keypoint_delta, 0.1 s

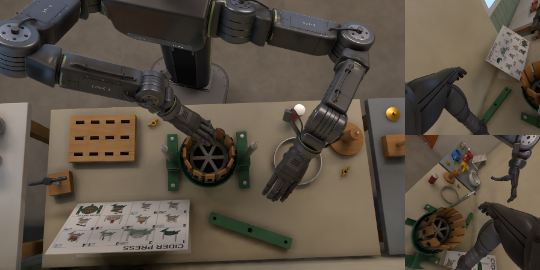R -39 938 218, -7 98 -18, 95 1 -32, 81, tips 13 -31 89, 18 110 90, 3 111 91, -10 111 88, -26 105 70. L 197 906 95, -6 99 -9, 54 11 84, 81, tips 13 31 89, 17 -110 90, 3 -111 91, -10 -111 88, -26 -105 70. Base. Camera 2048, 0 98 21, 100 0 0

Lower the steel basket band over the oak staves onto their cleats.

R501500499499500500499501500t500500500i500500500m500500500r500500500l500500500 L501501499499500500499500500t500500500i500500500m500501500r500501500l500500499 B508507534
